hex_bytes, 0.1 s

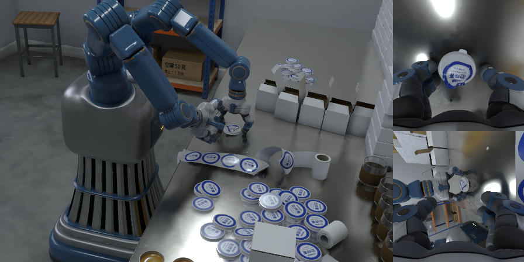R 102 686 1286, 56 44 71, -27 90 -34, 70, tips 0 -47 115, 15 45 117, -15 45 117. L 183 781 1440, 0 100 0, 93 0 -37, 66, tips 0 45 116, 15 -44 117, -15 -43 117. Camera 803, 3 49 87, 100 -6 0

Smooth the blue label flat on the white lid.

80080080080080080063A800800800800800800800800800800800800800800800829800800800800800800800800800
